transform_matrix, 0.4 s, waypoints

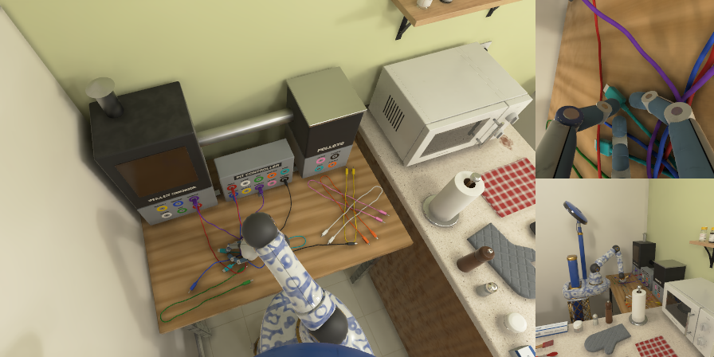R 452 204 15, 33 69 -64, -27 -58 -77, 19, tips 0 -15 147, 20 3 148, -17 2 149. Base. Camera 9 180 1335, 47 -15 -87, -32 -95 -1
matrix: 0.903 -0.272 0.332 0.452 -0.429 -0.578 0.694 0.204 0.003 -0.770 -0.639 0.015; gripper: 0.019; thumb: 0.000 -0.015 0.147; index: 0.020 0.003 0.148; middle: -0.017 0.002 0.149
base: 0.000 0.000 0.000

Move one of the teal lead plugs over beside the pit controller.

matrix: 0.903 -0.276 0.328 0.453 -0.429 -0.578 0.694 0.205 -0.002 -0.768 -0.641 0.012; gripper: 0.015; index: 0.002 0.012 0.149; middle: -0.017 0.011 0.148
